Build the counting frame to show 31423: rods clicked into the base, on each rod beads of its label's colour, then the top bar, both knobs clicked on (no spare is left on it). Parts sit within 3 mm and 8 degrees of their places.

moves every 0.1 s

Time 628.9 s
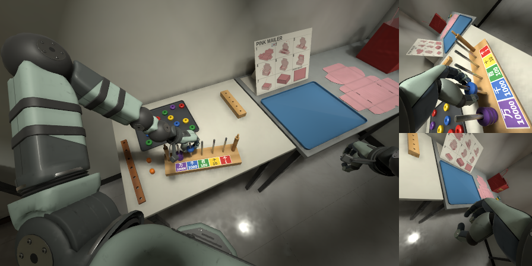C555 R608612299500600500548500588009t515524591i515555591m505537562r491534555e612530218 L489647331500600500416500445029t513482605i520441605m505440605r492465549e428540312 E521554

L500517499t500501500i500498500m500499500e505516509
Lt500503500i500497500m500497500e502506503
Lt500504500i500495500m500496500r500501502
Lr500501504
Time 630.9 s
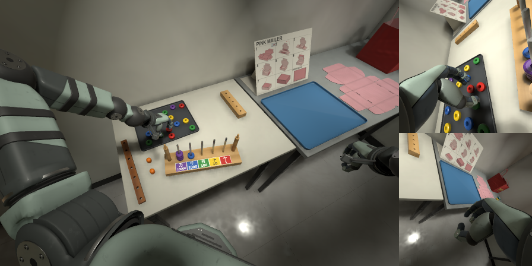C555 R608612299500600500548500588009t515524591i515555591m505537562r491534555e612530218 L457647354500600499446500416038t513486605i520435605m505435605r492466555e412542305 E521554

L471532522501490500500
L479529515501495500500
L488520508
L495509503
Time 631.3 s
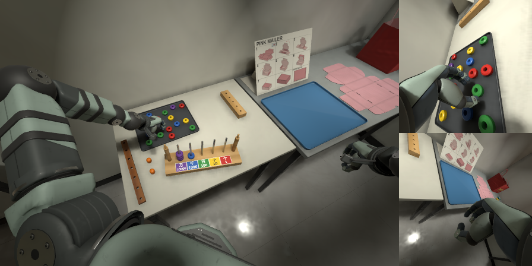C555 R608612299500600500548500588009t515524591i515555591m505537562r491534555e612530218 L448659362500600500455500411038t513486605i520435605m505435605r492466555e412552309 E521554

hold
hold
hold
hold
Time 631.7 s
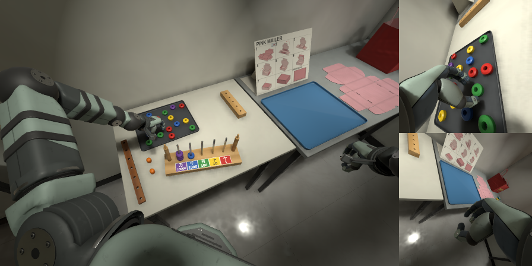C555 R608612299500600500548500588009t515524591i515555591m505537562r491534555e612530218 L447660362500600501455501411038t513486605i520435605m505435605r492466555e412553309 E521554

L501511499
L501521499t500498500i500502500m500502500
L501518499t500494500i500505500m500505500
L501508500i500505500m500505500
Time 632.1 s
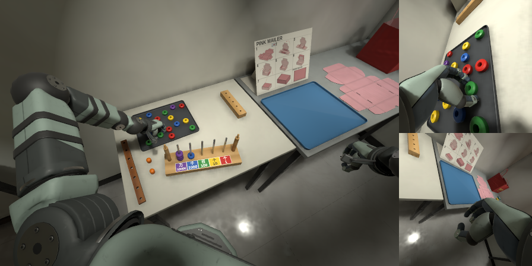C555 R608612299500600500548500588009t515524591i515555591m505537562r491534555e612530218 L448666362500600501455500411032t513483605i520439605m505439605r492466555e414557312 E521554

Lt500495500i500505500m500505500
Lt500495500i500506500m500505500
Lt500501500i500503500m500501500
Lt500495499m500502499
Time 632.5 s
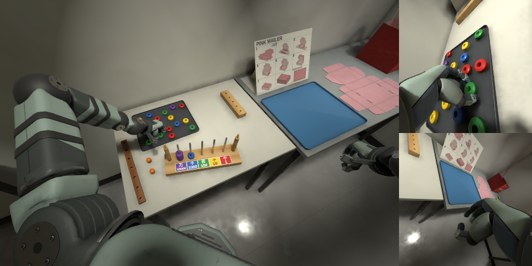C555 R608612299500600500548500588009t515524591i515555591m505537562r491534555e612530218 L448667362500600501455501411028t513482605i520442606m505441606r492466555e414558312 E521554

L500497499t501490498i499503499m500503499r500500498
L502484498500499500500m500503499e495490495
L506469496t501490498i499505499m500505499r500500497
L517461489500499500500
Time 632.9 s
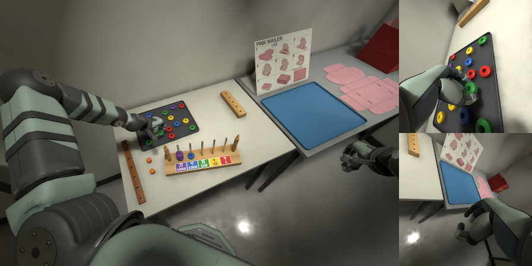C555 R608612299500600500548500588009t515524591i515555591m505537562r491534555e612530218 L450658361500600501456501410026t513480605i520442606m506441606r492466552e412553309 E521554

L528460482500498500500r500500498
L537462478500497500500r500500498
L540466477500496500500
L542470475500496501500r500500498
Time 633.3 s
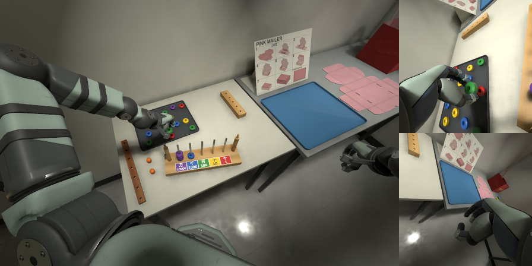C555 R608612299500600500548500588009t515524591i515555591m505537562r491534555e612530218 L466643353500600501460501408026t513480605i520442606m506442606r492466550e416540307 E521554

L544472474500496501500
L545474473499496500500
L545477473499496500500r500499499e548476499
L546480473500497500500
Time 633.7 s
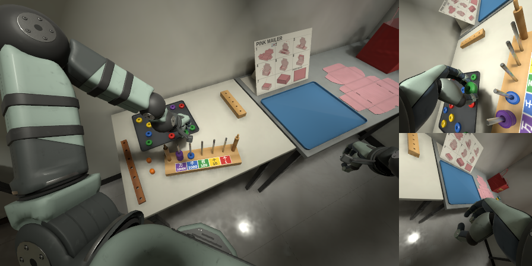C555 R608612299500600500548500588009t515524591i515555591m505537562r491534555e612530218 L485632342500600500465500406026t513480605i520442606m506442606r492466549e435528308 E521554

L545483473500497500500
L538491477
L528499482t500491498r500499499
L515502491
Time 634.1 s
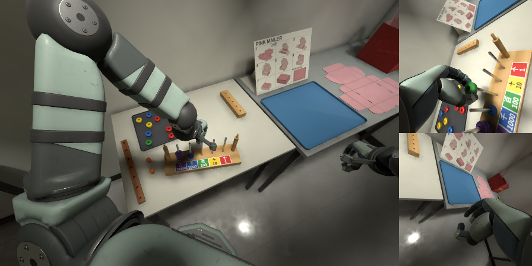C555 R608612299500600500548500588009t515524591i515555591m505537562r491534555e611530218 L500629333499600500467500406026t513480605i520442606m506442606r492465548e455522305 E521554

hold
hold
L498499499
L499500498
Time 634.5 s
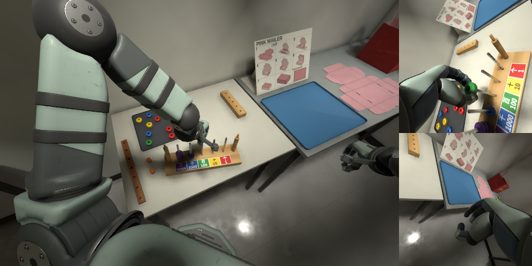C555 R608612299500600500548500588009t515524591i515555591m505537562r491534555e612530218 L501629333500600500467500406026t512480605i520442606m506442606r492464548e457522305 E521554

L500505498
L500511499
L499516500
L498521500t501493499i500503499m500504499
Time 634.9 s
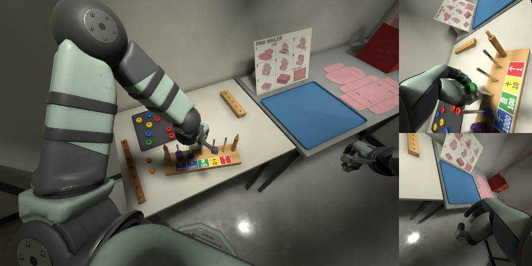C555 R608612299500600500548500588009t515524591i515555591m505537562r491534555e612530218 L501635333500600500467500406026t512480605i520442606m506442606r492464548e459525307 E521554

L498527499t500498500i500501500m500501500
L499532499t500501500i500499500m500499500
L500532498
L500528499t500501500i500499500m500499500
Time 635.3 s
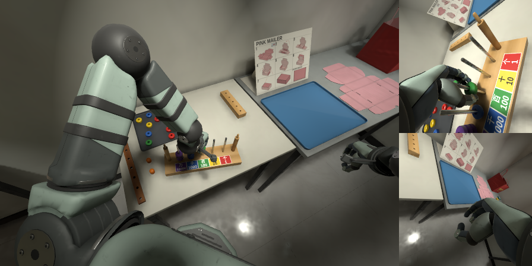C555 R608612299500600500548500588009t515524591i515555591m505537562r491534555e612530218 L501648333499600500467500406029t512482605i520441606m506440606r492464548e465536313 E521554

L499517499t500501500i500499500
Lt500503500i500497500m500497500
Lt500505500i500494500m500495500r500501502
Lt500503500r500501504
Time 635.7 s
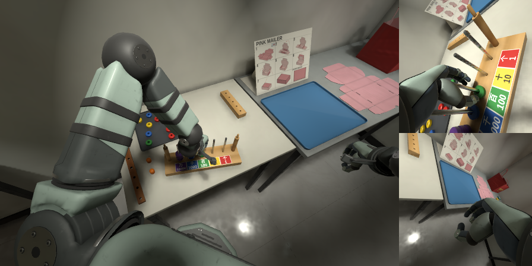C555 R608612299500600500548500588009t515524591i515555591m505537562r491534555e612530218 L501651333499600500467500406037t512485605i520436606m506436606r492465549e466540314 E521554

Li500498499m500498499r500501505
L499497500r500501505
L499485499
L498471499r500500502e487477491
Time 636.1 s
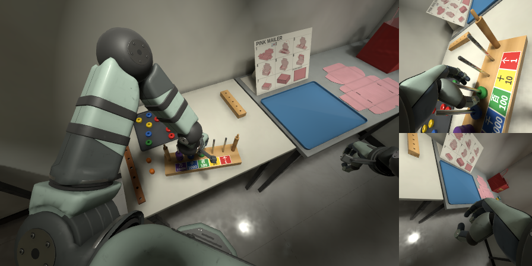C555 R608612299500600500548500588009t515524591i515555591m505537562r491534555e612530218 L501647332500600500467500406038t512486605i520436605m506435605r492466554e465537313 E521554

L498460498r500500501e482469486
L496456499r500500501
L487464502
L477475506500501500500
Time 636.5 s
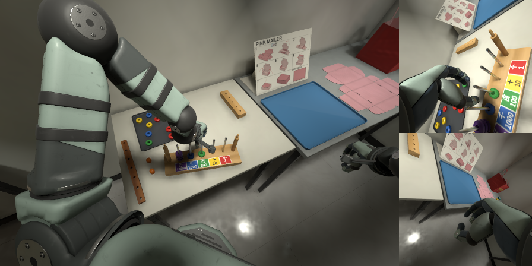C555 R608612299500600500548500588009t515524591i515555591m505537562r491534555e612530219 L497631333500600501467500406038t512486605i520436605m506435605r492466555e456524307 E521554

L463489510500503500500
L453498513500504500500
L449504515500505500500
L450508514500506500500
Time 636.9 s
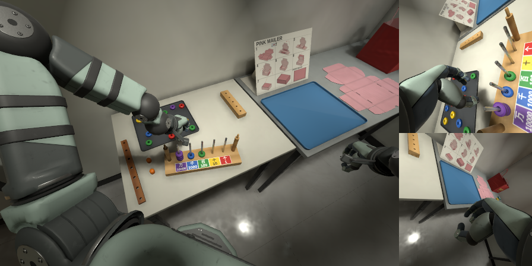C555 R608612299500600500548500588009t515524591i515555591m505537562r491534555e612530218 L478631339500600500461500408038t512486605i520436605m506435605r492466555e431526304 E521554

L451512513500506500500
L452514513500507500500e440530483
L453516513500507500500
L453519513500507500500
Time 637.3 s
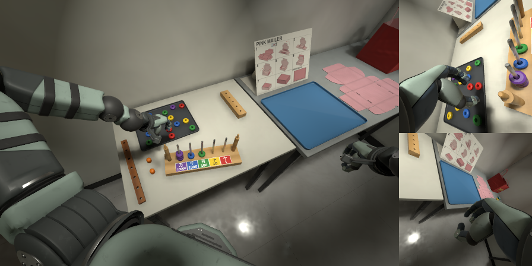C555 R608612299500600500548500588009t515524591i515555591m505537562r491534555e612530218 L458637345501600500452500412038t512486605i520436605m506435605r492466555e405537297 E521554

L454522512500506500500
L456525511501506500500
L461529510501505501500
L466533509500504501500
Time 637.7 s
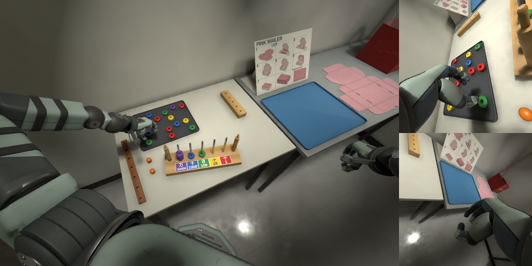C555 R608612299500600500548500588009t515524591i515555591m505537562r491534555e612530218 L440650349500600500445500416038t512486605i520436605m506435605r492466555e395548292 E521554

L476534506e493530504
L487529503500501500500e496527505
L495517500e499515504
Le501503502
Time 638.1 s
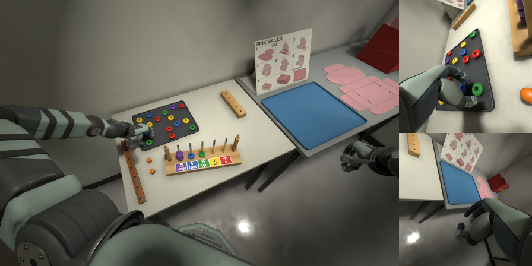C555 R609612299500600500548500588009t515524591i515555591m505537562r491534555e612530218 L435660351500600500444500417038t512486605i520436605m506435605r492466555e393558293 E521554

hold
hold
hold
L499499499
L500506499
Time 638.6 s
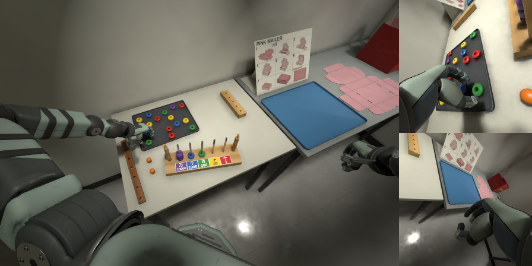C555 R608611299500600500548500588009t515524591i515555591m505537562r491534555e612530218 L435660351500600500444500417038t512486605i520436605m506435605r492466555e393558294 E521554

L502518499
L503521498t500496500i500503501m500503500
L501513499t500494500i500504501m500505500
L501504499i500505500
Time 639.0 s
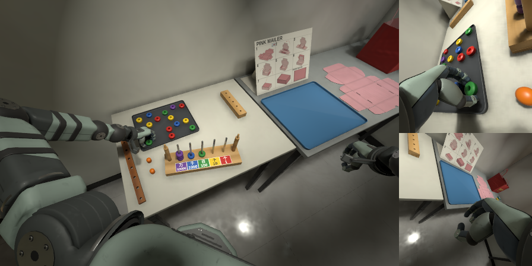C555 R608612299500600500548500588009t515524591i515555591m505537562r491534555e612530218 L435667351500600500444500417033t512483605i520438606m506438605r492466555e395562297 E521554

Lt500495500i500506500m500505500
Lt500495500i500506500m500505500
Lt500500499i500501500m500503500
Lt501494498i499502499m499501499
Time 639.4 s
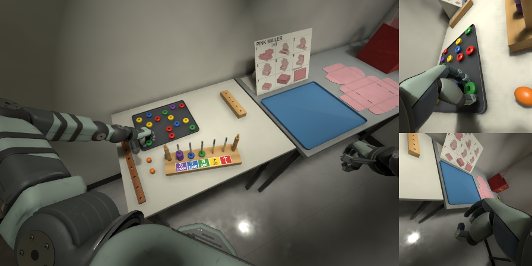C555 R608611299500600500548500588009t515524591i515555591m505537562r491534555e612530218 L436667351500600500444500417027t512482605i520442606m506442606r492466555e395562298 E521554

L500493499t501489498i499504499m499502499r500500498
L502483499t501490498
L512474496500499500500m500503499r500500497
L526468491500498500500i500505499
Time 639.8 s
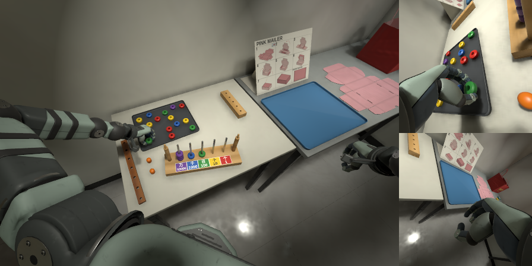C555 R608611299500600500548500588009t515524591i515555591m505537562r491534555e612530218 L438661350500600500444500417026t513479604i520441606m505441605r492466553e394558295 E521554

L536467488500496500500t500493499r500500498e506480501
L542468487500495500500
L544470487500494500500m500504499r500500498
L545471486500493500500
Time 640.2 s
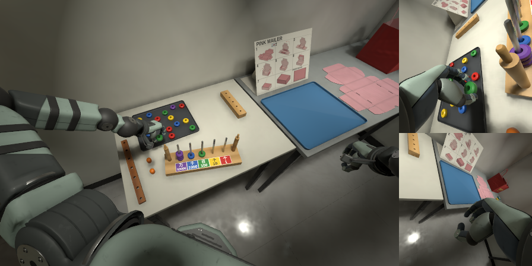C555 R608612299500600500548500588009t515524591i515555591m505537562r491534555e612530218 L455647346500600500450500413026t512480605i521442606m505441605r492466551e399549298 E521554

L545473485500493500500r500500498
L546474485500493500500
L547475486500493500500
L547476486500494500500t501492498r500499499
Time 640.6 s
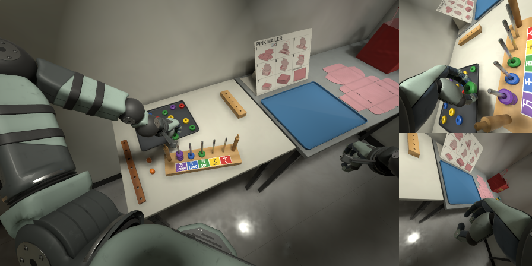C555 R608612299500600500548500588009t515524591i515555591m505537562r491534555e612530218 L475636340500600501460501409026t512480605i521442606m505441605r492466549e419535306 E521554

L548478485500494500500e566472507
L549480484500494500500
L543488486
L534498490500498499500i499505499r500499499
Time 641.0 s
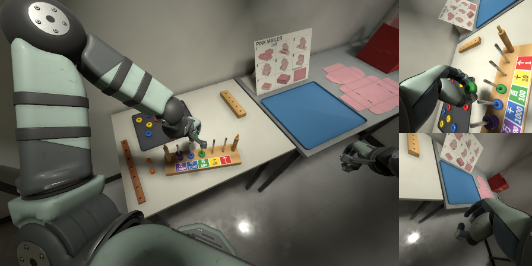C555 R608612299500600500548500588009t515524591i515555591m505537562r491534555e612530218 L495628334500600501466501406026t512480604i521442606m505441605r492465548e446524307 E521554

L521504494
L508503497
hold
L498499499500500500500
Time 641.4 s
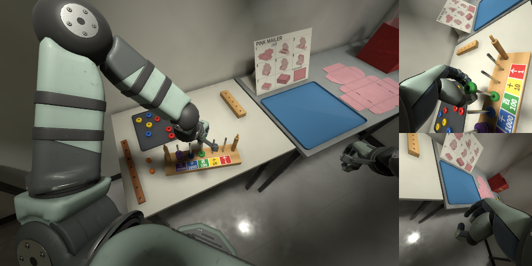C555 R608612299500600500548500588009t515524591i515555591m505537562r491534555e612530218 L501629333500600501467501406026t512480604i520442606m505441605r492464547e454525307 E521554

hold
hold
hold
L499506500
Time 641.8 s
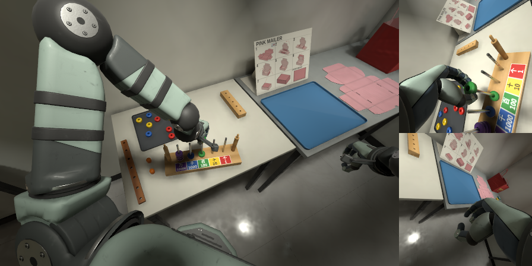C555 R608612299500600500548500588009t515524591i515555591m505537562r491534555e612530218 L501629333500600500467500406026t512480604i520442606m505441605r492464547e454525307 E521554

L499512500
L499517499
L499519499t500494499i499504499m500502499
L499526499t500498500i500501500m500501500
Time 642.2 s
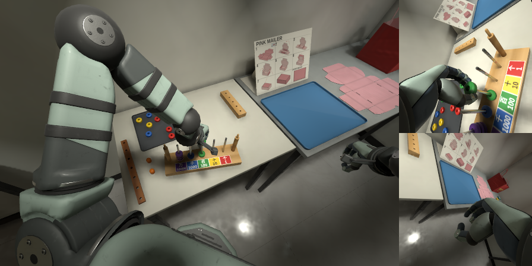C555 R608612299500600500548500588009t515524591i515555591m505537562r491534555e612530218 L501636333500600500467500406026t512480604i520442606m505441605r492464547e457530310 E521554

L499532499t500501500i500499500m500499500
L499534499
L500529499t500501500i500499500m500499500
L499518499i500499500m500499500e502518508
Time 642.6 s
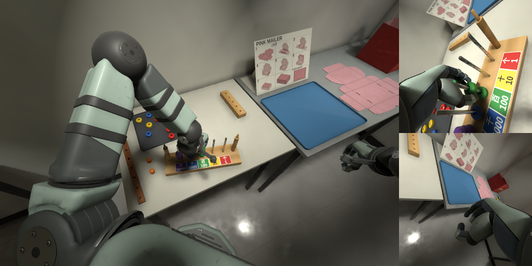C555 R608612299500600500548500588009t515524591i515555591m505537562r491534555e612530218 L501650333500600501467500406029t512482605i520440606m505440605r492464547e462541316 E521554

Lt500503500i500497500m500497500
Lt500505500i500494500m500495500r500501502
Lt501504500i500496500m500497500r500501504
Lr500502505
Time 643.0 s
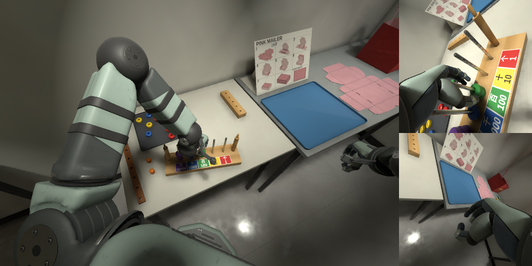C555 R608612299500600500548500588009t515524591i515555591m505537562r491534555e612530218 L501651333500600501467501406037t512485605i520435606m505436605r492465549e462542317 E521554

Lr500501505
L499491499t500502500i500499500m500498500r500500504
L498477499
L498464499
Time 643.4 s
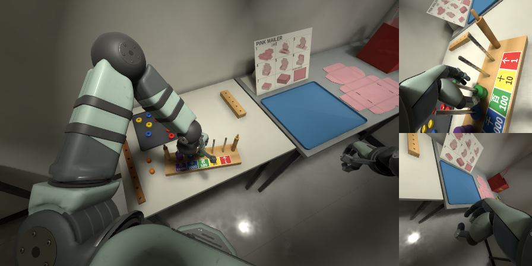C555 R608612299500600500548500588009t515524591i515555591m505537562r491534555e612530218 L501647333500600501467501406040t513487605i520435606m505434605r492466555e460538315 E521554

L498458499r500500501
L495463503
L488477512
L481491524500498500500
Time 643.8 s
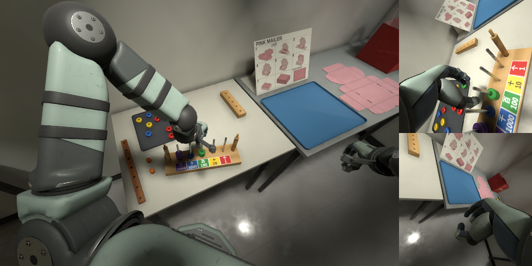C555 R608612299500600500548500588009t515524591i515555591m505537562r491534555e612530219 L498632335500600501467501406041t513488605i520434606m505434605r492466556e452527310 E521554

L474502534500496500500
L469508540500494500500
L468511540500493500500
L468512539500492500500e478519508
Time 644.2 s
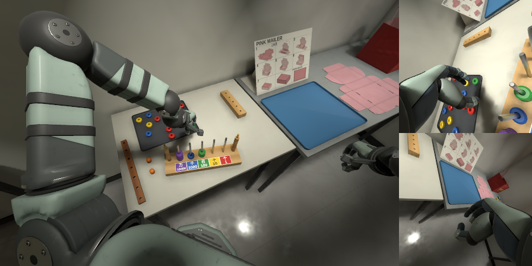C555 R608612299500600500548500588009t515524591i515555591m505537562r491534555e612530218 L487635351500600500475500403041t513488605i520434606m505434605r492466556e440532311 E521554

L469513539500491500500
L469514540500491499500
L469515540501491500500
L470515539501491500500
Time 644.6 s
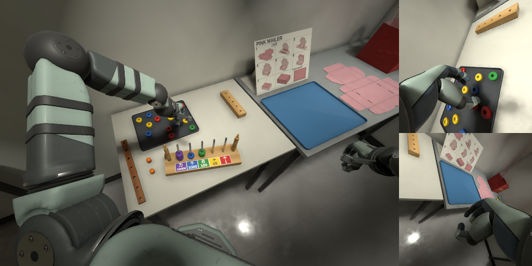C555 R608612299500600500548500588009t515524591i515555591m505537562r491534555e612530218 L473642368500600500488500401041t513488605i520434606m505434605r492466556e434540314 E521554

L471515538500491500500
L470516538500492500500
L470517538501493500500
L471519538501493499500
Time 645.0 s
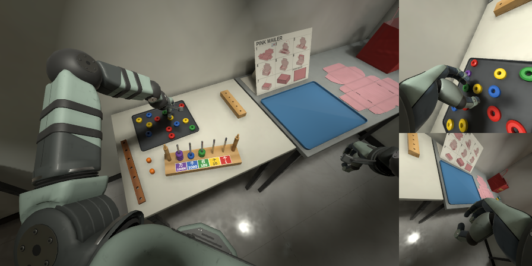C555 R608612299500600500548500588009t515524591i515555591m505537562r491534555e612530218 L460649385500600500500500400041t513488605i520434606m505434605r492466556e435550318 E521554

L472520537500494499500
L475520532500496500500
L481519524
L489513514
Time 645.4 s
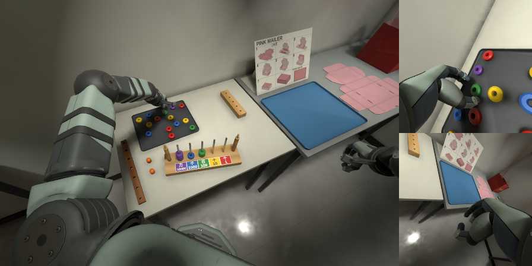C555 R608612299500600500548500588009t515524591i515555591m505537562r491534555e612530218 L449658399500600499506499400041t513488605i520434606m505434605r492466556e438563321 E521554

L495505505
L499500500
L500499499501500500500
L500499499
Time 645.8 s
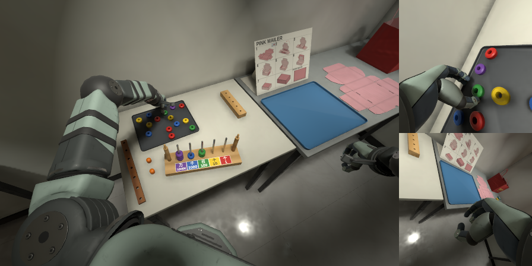C555 R608612299500600500548500588009t515524591i515555591m505537562r491534555e612530218 L448659401500600500506500400041t513488605i520434606m505434605r492466556e438566322 E521554

hold
L500505498
L500516497
L500519497t500496500i499505500m500504500
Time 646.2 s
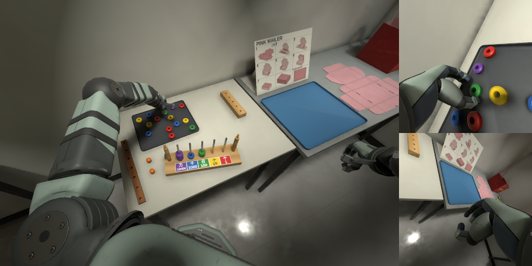C555 R608612299500600500548500588009t515524591i515555591m505537562r491534555e612530218 L448663400500600500506500400041t513488605i520434606m505434605r492466556e439569322 E521554

L500513498t500495500i499506500m500505500
Lt500495500i500507500m500505500
Lt500495500i500507500m500505500
L500499499t500495500i500507500m500505500
